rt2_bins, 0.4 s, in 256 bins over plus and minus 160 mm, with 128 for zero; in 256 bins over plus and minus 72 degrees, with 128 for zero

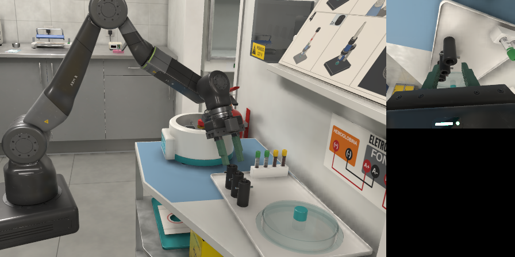R 579 -287 95, 6 -49 -87, 99 14 -1, 45. Base. Camera -16 -1128 532, 45 83 -32, 88 -46 5

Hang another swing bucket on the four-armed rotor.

0 128 128 119 128 128 128 206 128 128 128
